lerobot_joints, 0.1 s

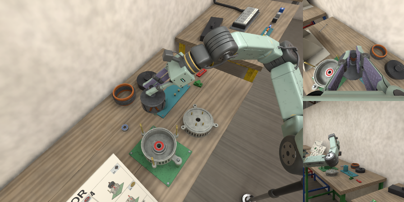R joints 49 97 -53 122 -86 68 25, 669 221 277, 47 66 -59, 82 -57 2, 13. Torso joints 618. Base. Camera 346 416 700, 53 -31 -79, -61 -79 -10
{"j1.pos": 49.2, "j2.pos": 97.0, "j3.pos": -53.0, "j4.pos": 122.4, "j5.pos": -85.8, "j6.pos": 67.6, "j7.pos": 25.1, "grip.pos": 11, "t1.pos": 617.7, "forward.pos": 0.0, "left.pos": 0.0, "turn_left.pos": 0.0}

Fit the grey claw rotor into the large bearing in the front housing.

{"j1.pos": 49.3, "j2.pos": 97.6, "j3.pos": -52.3, "j4.pos": 123.3, "j5.pos": -85.7, "j6.pos": 67.6, "j7.pos": 26.3, "grip.pos": 0, "t1.pos": 618.3, "forward.pos": 0.0, "left.pos": 0.0, "turn_left.pos": 0.0}
